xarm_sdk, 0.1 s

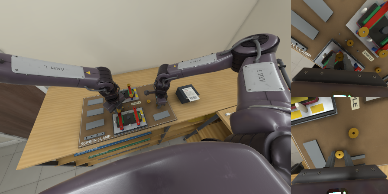R 451 -208 28, 0 1 -100, 99 -13 0, 27. L 450 62 84, 0 0 -100, 60 -80 0, 25. Base. Camera 127 -21 622, 57 -16 -81, -27 -96 0
right.set_servo_cartesian([450.7, -208.0, 28.2, -179.8, -0.4, 82.5])
right.set_gripper_position(208)
left.set_servo_cartesian([450.0, 61.6, 84.4, 180.0, -0.1, 37.1])
left.set_gripper_position(195)
base.move(0.0, 0.0, 0.0)

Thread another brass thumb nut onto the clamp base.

right.set_servo_cartesian([450.7, -208.0, 27.8, -179.8, -0.4, 82.5])
right.set_gripper_position(0)
left.set_servo_cartesian([449.5, 61.3, 83.9, 180.0, -0.1, 24.6])
left.set_gripper_position(311)
